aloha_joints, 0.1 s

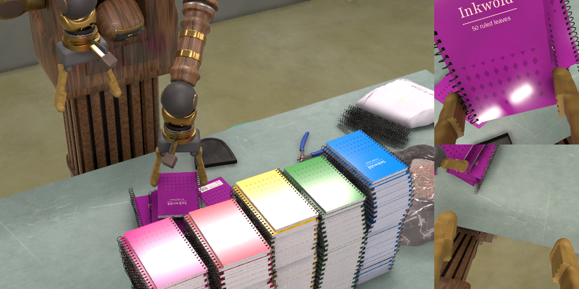R joints 155 9 16 97 -17 -60 20, 467 -196 360, 0 0 -100, 0 -100 0, 100. L joints 113 -17 27 64 -23 -51 17, 520 -30 129, -2 -2 -100, -41 -91 2, 92. Torso joints 409. Camera 1601 -531 1108, -70 39 -60, 47 88 1
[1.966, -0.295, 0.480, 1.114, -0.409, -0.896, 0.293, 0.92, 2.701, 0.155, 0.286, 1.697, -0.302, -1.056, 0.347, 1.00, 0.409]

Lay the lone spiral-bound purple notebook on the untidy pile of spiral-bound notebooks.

[1.864, -0.315, 0.500, 0.970, -0.464, -0.944, 0.303, 0.85, 2.702, 0.155, 0.286, 1.694, -0.301, -1.061, 0.346, 1.00, 0.408]
